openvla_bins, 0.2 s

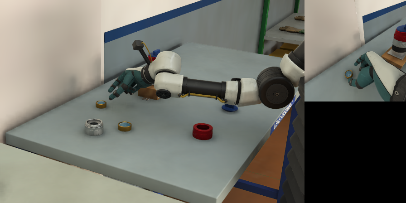R -126 -28 1507, -76 63 15, -12 -37 92, 29, tips 15 16 124, 15 77 125, 6 44 74, -10 40 66, -21 39 60. Base. Camera 575, 4 -93 -36

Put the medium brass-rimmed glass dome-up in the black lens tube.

128 128 128 128 128 128 82 128 128 128 128 128 128 128 128 128 128 128 128 128 128 128 128 128 128
